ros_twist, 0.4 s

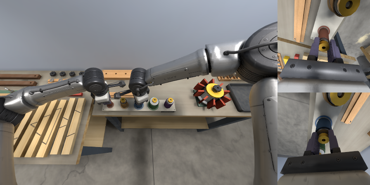R 456 -1 960, 0 0 -100, 91 42 0, 26. L 456 170 960, 0 0 -100, -98 -20 0, 24. Base. Head 0 61. Camera 226 0 1449, 49 0 -87, 0 -100 0

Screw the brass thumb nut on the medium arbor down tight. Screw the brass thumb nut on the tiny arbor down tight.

right_twist: {linear: {x: 0.000, y: 0.002, z: -0.001}, angular: {x: -0.02, y: -0.01, z: -0.09}}
right_gripper: {position: 0.041}
left_twist: {linear: {x: 0.001, y: 0.001, z: -0.001}, angular: {x: 0.00, y: 0.00, z: -0.08}}
left_gripper: {position: 0.039}
cmd_vel: {linear: {x: 0.000, y: 0.000}, angular: {z: 0.000}}
head: {pan: 0.00, tilt: 0.00}
